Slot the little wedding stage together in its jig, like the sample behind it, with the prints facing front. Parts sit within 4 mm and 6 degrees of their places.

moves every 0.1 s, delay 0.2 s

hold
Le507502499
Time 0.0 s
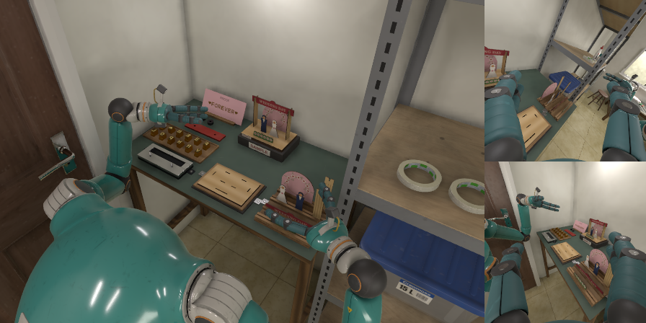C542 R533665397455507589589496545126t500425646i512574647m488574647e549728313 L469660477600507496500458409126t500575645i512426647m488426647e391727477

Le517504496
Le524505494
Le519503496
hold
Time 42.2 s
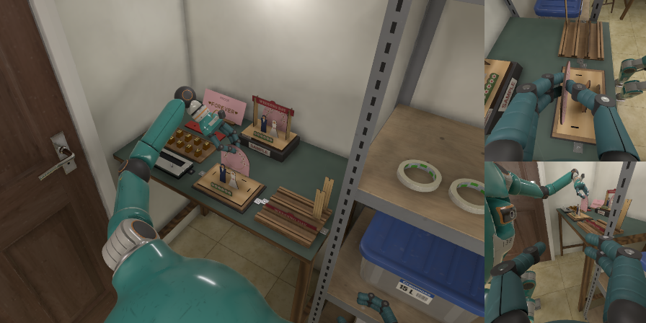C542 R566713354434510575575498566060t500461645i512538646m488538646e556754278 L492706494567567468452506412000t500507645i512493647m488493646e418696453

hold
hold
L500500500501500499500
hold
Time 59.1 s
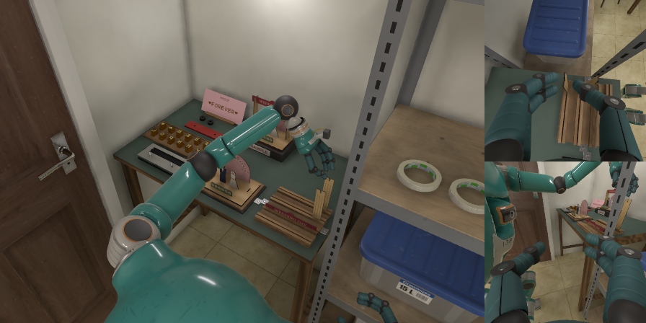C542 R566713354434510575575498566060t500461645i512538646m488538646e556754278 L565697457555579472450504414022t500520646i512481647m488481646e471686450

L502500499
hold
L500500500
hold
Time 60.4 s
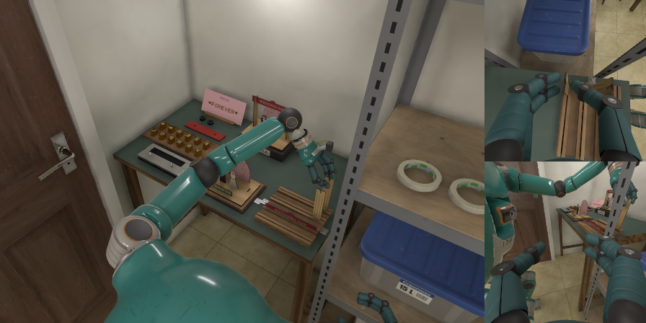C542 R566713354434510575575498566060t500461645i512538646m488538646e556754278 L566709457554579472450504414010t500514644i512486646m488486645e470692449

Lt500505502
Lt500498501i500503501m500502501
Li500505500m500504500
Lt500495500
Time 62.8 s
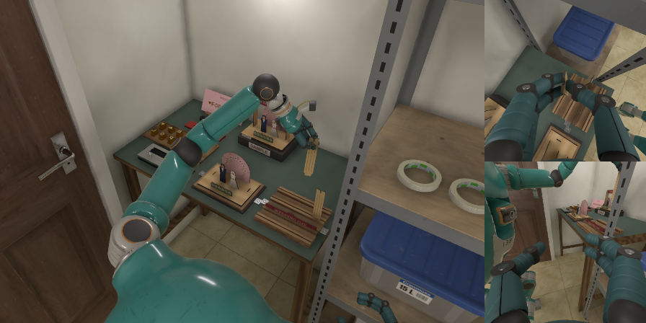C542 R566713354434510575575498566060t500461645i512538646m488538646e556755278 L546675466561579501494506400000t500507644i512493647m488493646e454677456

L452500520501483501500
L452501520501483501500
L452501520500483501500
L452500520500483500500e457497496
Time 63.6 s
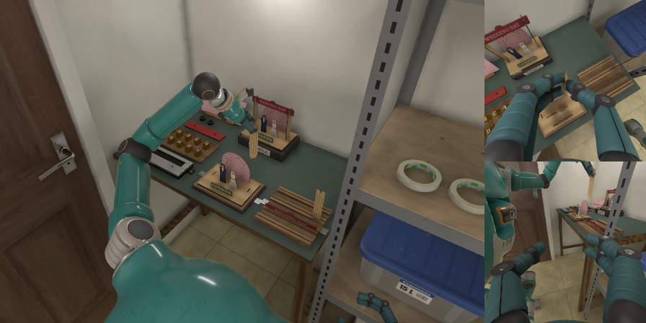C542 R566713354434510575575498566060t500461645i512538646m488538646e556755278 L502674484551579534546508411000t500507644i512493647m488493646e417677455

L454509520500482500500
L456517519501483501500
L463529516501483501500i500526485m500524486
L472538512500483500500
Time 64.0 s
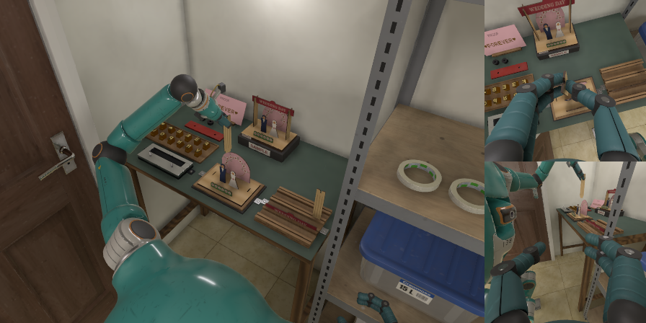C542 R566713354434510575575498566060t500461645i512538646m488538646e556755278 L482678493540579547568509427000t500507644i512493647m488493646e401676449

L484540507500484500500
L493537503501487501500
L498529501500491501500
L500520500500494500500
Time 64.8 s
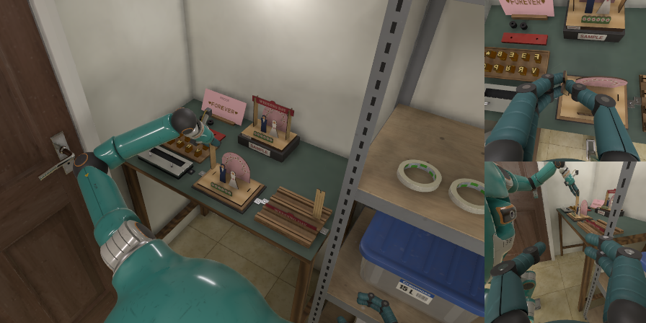C542 R566713354434510575575498566060t500461645i512538646m488538646e556754278 L473701497524579557586510450000t500507644i512493647m488493646e392681443

L500501500
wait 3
L500502500
L500504499501499500500
L501505498
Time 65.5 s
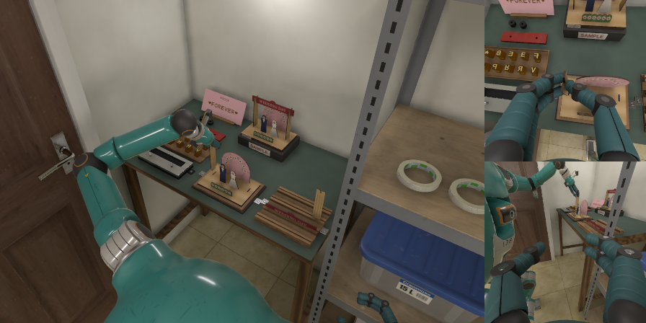C542 R566713354434510575575498566060t500461645i512538646m488538646e556754278 L473702497524579557586510450000t500507644i512493647m488493646e392681443

L501506498501499500500
L501505498
L500504499t500472482
hold
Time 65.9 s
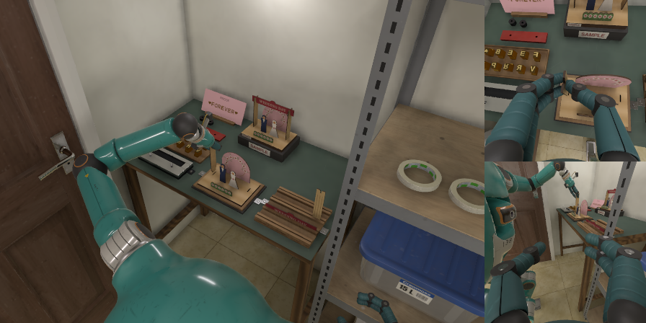C542 R566713354434510575575498566060t500461645i512538646m488538646e556754278 L473705496523578558587511452000t500507644i512493647m488493646e391682443

hold
L500500500
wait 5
L500501500
L500502500
L500503500
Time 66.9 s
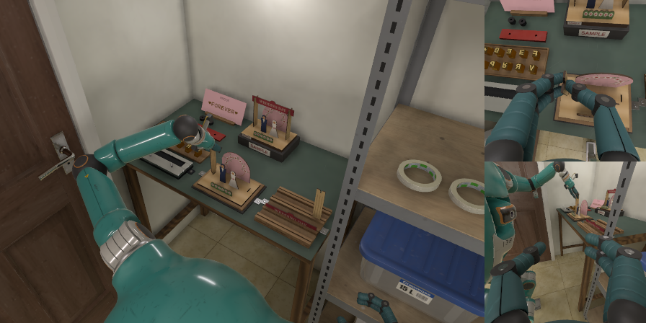C542 R566713354434510575575498566060t500461645i512538646m488538646e556754278 L473706496523578558587511452000t500507644i512493647m488493646e391683443

L500504500
L500505499
L501506499
L501505500
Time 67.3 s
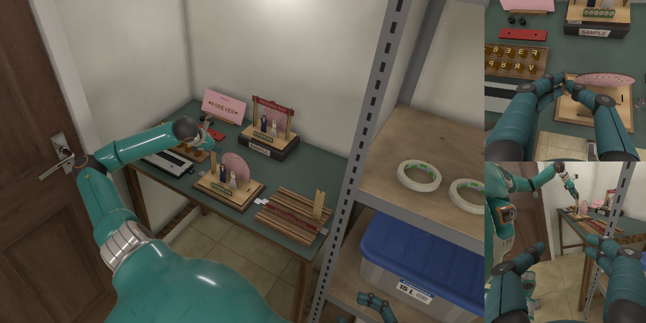C542 R566713354434510575575498566060t500461645i512538646m488538646e556754278 L473707496523578558587511452000t500507644i512493647m488493646e391683443

L500504500m500525485
hold
hold
hold
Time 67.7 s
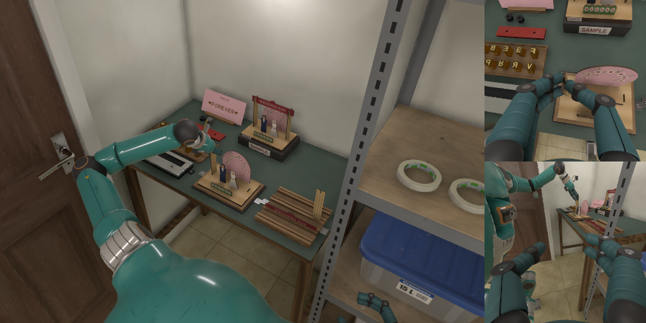C542 R566713354434510575575498566060t500461645i512538646m488538646e556754278 L473709496523578558587511452000t500507644i512493647m488493646e391684443

hold
L501501500501500501500
hold
L502501499501500501500
L502501499501500502500
L502500499501500502500
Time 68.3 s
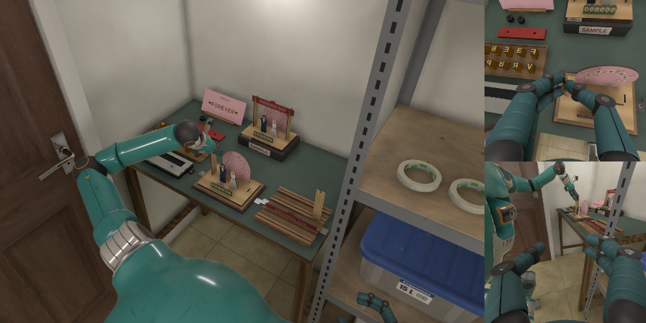C542 R566713354434510575575498566060t500461645i512538646m488538646e556754278 L473709496522577559587512452000t500507644i512493647m488493646e391684443

L501500499501500502500
L501501499
hold
L501500500500500501500t500478488i500520490m500519490
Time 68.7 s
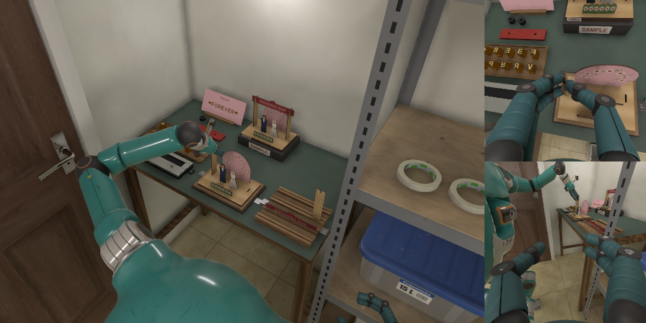C542 R566713354434510575575498566060t500461645i512538646m488538646e556754278 L474709495520577561586515452000t500507644i512493647m488493646e393685444

Lt500492497i500507497m500507497
Lt500501500i500499500m500499500
Lt500502499i500498500m500498500
Lt500503499i500497500m500497500
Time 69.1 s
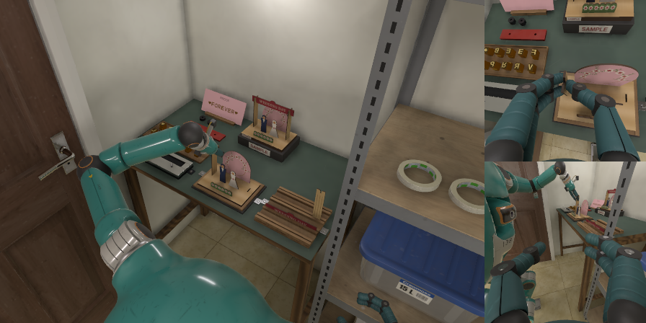C542 R566713354434510575575498566060t500461645i512538646m488538646e556754278 L474709495519577561586516452000t500508645i512493647m488493646e393685444

L500501500t500503500i500496500m500496500
Lt500507500i500493500m500493500
Lt500506501
hold
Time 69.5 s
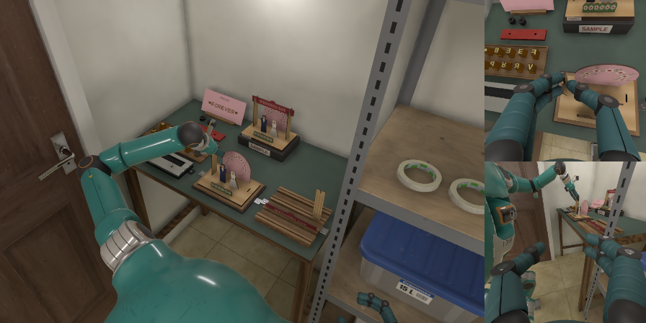C542 R566713354434510575575498566060t500461645i512538646m488538646e556754278 L474709495519577561586516452005t500511645i512489647m488489646e393685444

hold
L500498500t500504500i500496500m500496500
L500487500
L501475499500501500500
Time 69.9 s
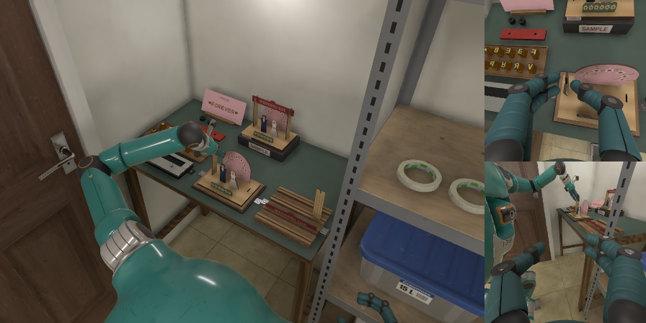C542 R566713354434510575575498566060t500461645i512538646m488538646e556754278 L474709495519577561586516452015t500517645i512484647m488484646e393685444

L506469495500506500500
L514470491500511500500
L523480486500515500500
L530493482500517500500
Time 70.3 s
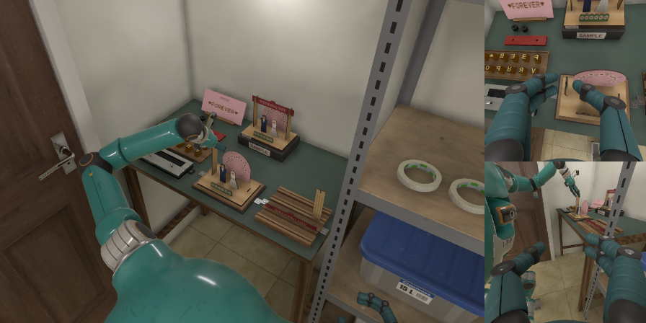C542 R566713354434510575575498566060t500461645i512538646m488538646e556754278 L477698494523577559583516447022t500520645i512481647m488481646e396681446

L533499480500518500500
L533500480500518500500
L533500480500518500500
L533501480500519500500
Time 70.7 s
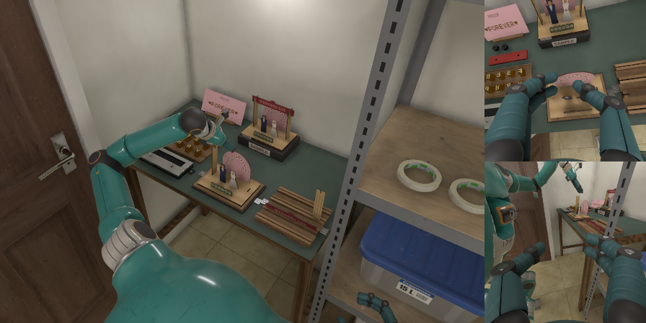C542 R566713354434510575575498566060t500461645i512538646m488538646e556754278 L490695485537577551567516427022t500520645i512481647m488481646e403684450

L533500481499519500500
L533500481499518500500
L533500480500518500500
L533500480500518500500
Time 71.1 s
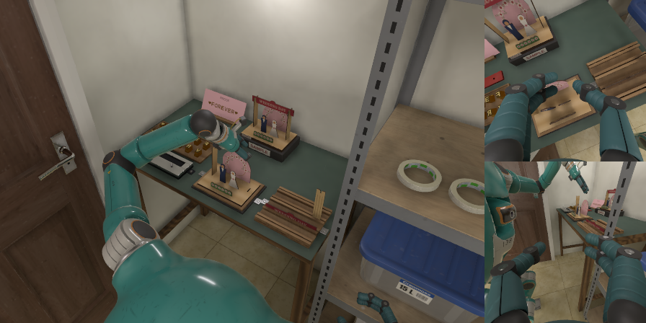C542 R566713354434510575575498566060t500461645i512538646m488538646e556754278 L505695476550578538543516411022t500520645i512481647m488481646e413688453

L533500481500518500500
L533500481499518500500e525502505
L533500480499518499500
L533500480500518500500
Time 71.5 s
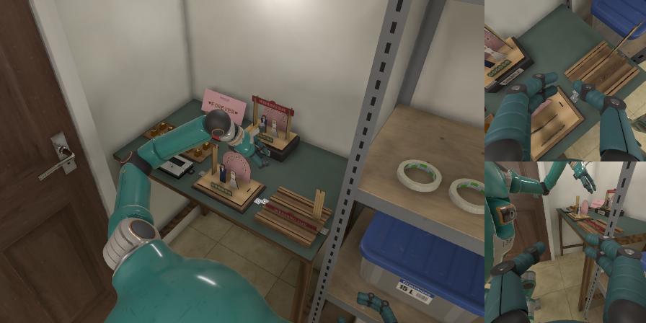C542 R566713354434510575575498566060t500461645i512538646m488538646e556755278 L520695467558578523517516403022t500520645i512481647m488481646e425690456

L534500481500518500500
L534499481500518500500
L533500480500518500500
L533500481500518499500
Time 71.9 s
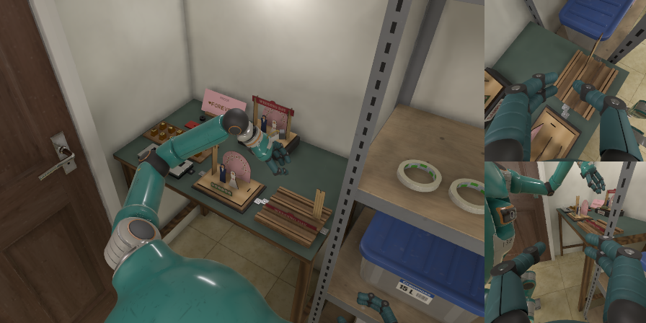C542 R566713354434510575575498566060t500461645i512538646m488538646e556755278 L535695458562578505490515402022t500520645i512481647m488481646e439691457

L533500481499518499500
L531500482500516500500
L526500486500513500500
L519501489500510500500
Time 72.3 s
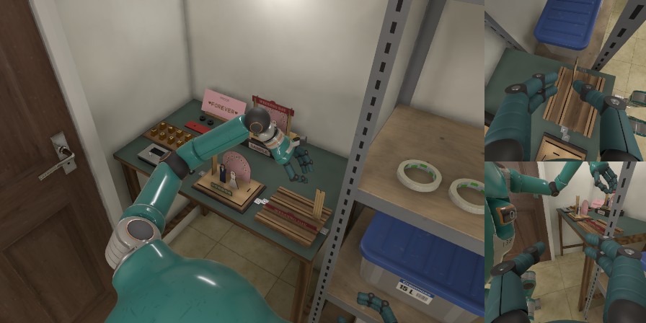C542 R566713355434510575575498566060t500461645i512538646m488538646e556755278 L550695449561578487463514408022t500520645i512481647m488481646e454690455

L511503493500506500500
L506504497500503500500
L503504499
hold
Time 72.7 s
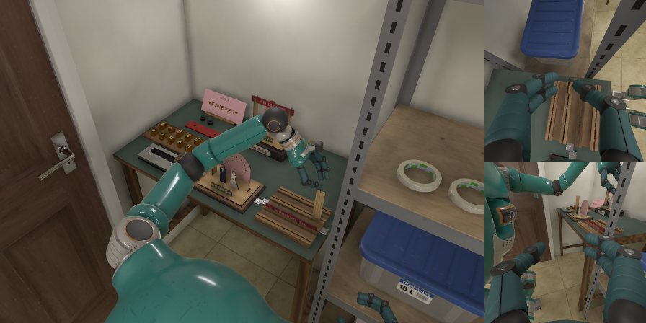C542 R566713354434510575575498566060t500461645i512538646m488538646e556755278 L557696445559578480451514414022t500520645i512481647m488481646e460690454

hold
L500501500
hold
hold
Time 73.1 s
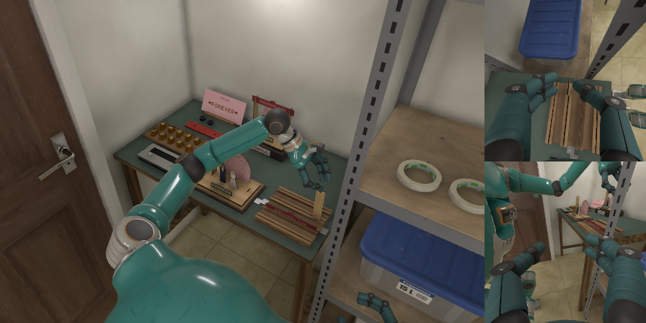C542 R566713354434510575575498566060t500461645i512538646m488538646e556755278 L558697445559578479451514414022t500520645i512481647m488481646e460691454

L500508499i500501499
L500517499499500500500t500497500i500503499m500503500
L500522500t500495499i500504499
L500522500t500497500i500502500
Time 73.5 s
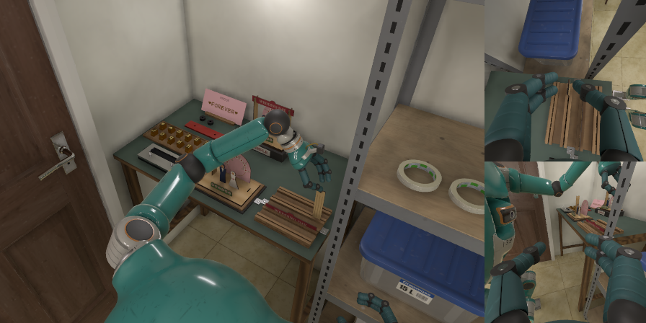C542 R566713354434510575575498566060t500461645i512538646m488538646e556755278 L558699444559578479451514414022t500520645i512481646m488481646e459693453

L500520500t500496498i500503499m500503499
L500516501t500489496i500508497m500509497
L501509500t500498500i500501500m500502500
Lt500494498i500504499m500504499
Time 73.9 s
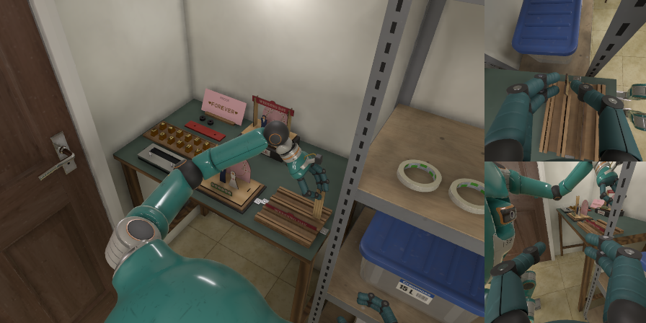C542 R566713354434510575575498566060t500461645i512538646m488538646e556755278 L558708444559578479451514414013t500515644i512485646m488484646e458698453

L500500500t500506503i500497502m500497502
Lt500501502i500500501m500501501
Lt500500502i500501501m500502501
Lt500497501i500503501m500504501
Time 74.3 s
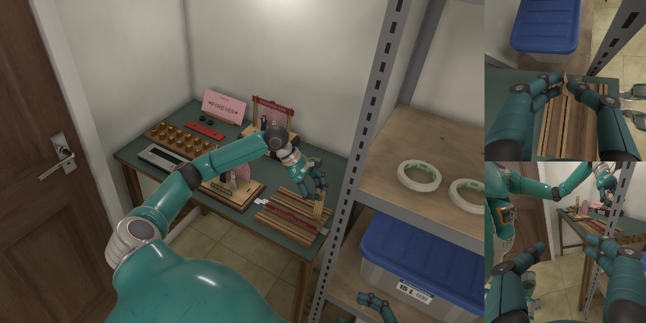C542 R566713354434510575575498566060t500461645i512538646m488538646e556755278 L558710444559578479451514414008t500512644i512487645m488487646e458699453

Lt500496500i500504500m500504500
Lt500496500i500504500m500505500
Lt500495500i500505500m500505500
Lt500501500m500501500
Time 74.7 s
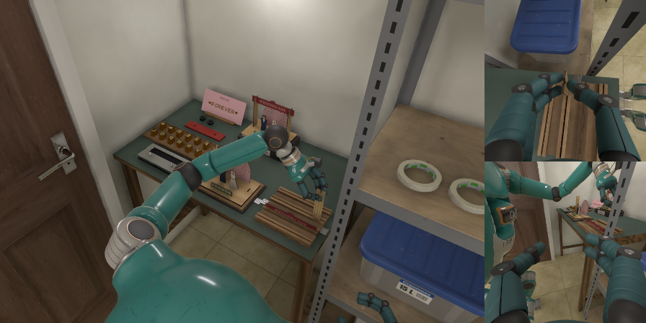C542 R566713354434510575575498566060t500461645i512538646m488538646e556755278 L558710444559578479451514414002t500510645i512490646m488491647e458699453

Lt500494497i500504498m500505497
Lt500482490i500512494m500514493
Lt500471482i500520489m500522488
L500499500t500470479i500523487m500524486
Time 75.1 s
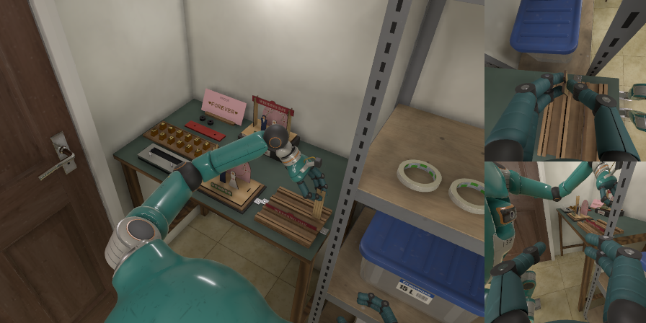C542 R566713354434510575575498566060t500461645i512538646m488538646e556755278 L558710444559578479451514414000t500508645i512493646m488493646e458699453

L500491500t500471481
L499484500m500525486
L494483502500496500500
L489485505500491500500
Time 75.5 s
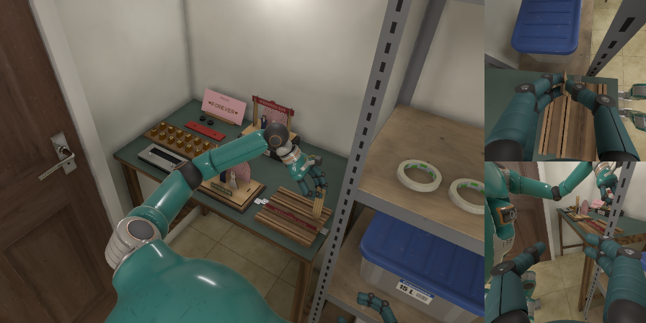C542 R566713354434510575575498566060t500461645i512538646m488538646e556755278 L558706444559578479451514414000t500506644i512492646m488493646e458697453

L484491508500486500500
L480497510499483500500
L479499511499483500500e475498505
L479499511499483500500
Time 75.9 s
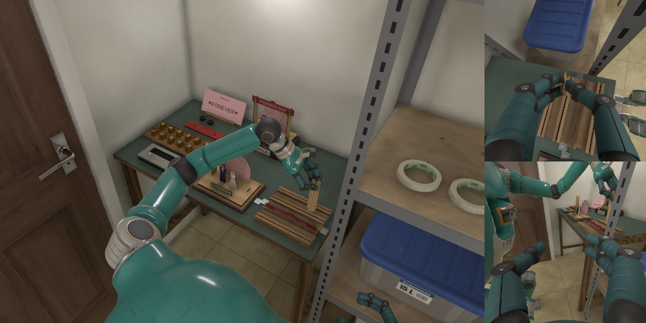C542 R566713354434510575575498566060t500461645i512538646m488538646e556755278 L551702448562578490469513406000t500506644i512492646m488493646e451695455

L479499511499483500500
L479498511500483500500
L479499511500482500500
L479499511499482500500
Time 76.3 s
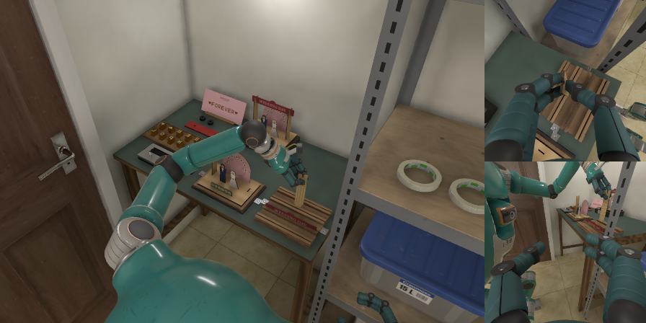C542 R566713354434510575575498566060t500461645i512538646m488538646e556755278 L542701453563578506494513401000t500506644i512492646m488493646e442694456

L479499511499483500500i500524486
L479499511499483501500
L480499511500482501500
L480499511500482500500
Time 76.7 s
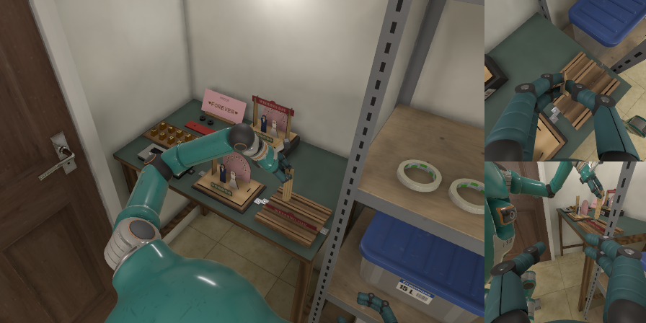C542 R566713354434510575575498566060t500461645i512538646m488538646e556755278 L532701459559578522521511403000t500506644i512493646m488493646e435693456

L479500511499483500500
L479500511499483500500
L480499511500482500500
L480498512500482500500
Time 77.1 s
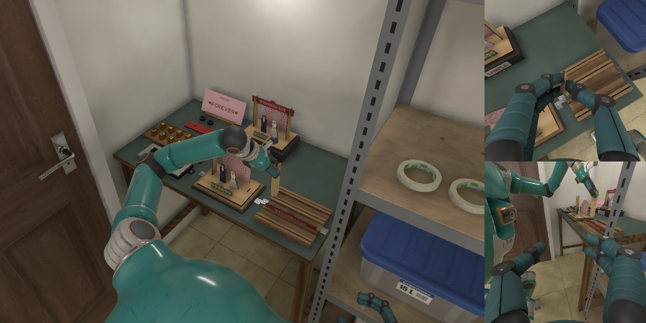C542 R566713354434510575575498566060t500461645i512538646m488538646e556755278 L523701464551578536546511412000t500506644i512493646m488493646e430692456

L480498511499483500500
L480499511499483500500
L480499511500483500500
L481500511500483501500t500473482e495493500
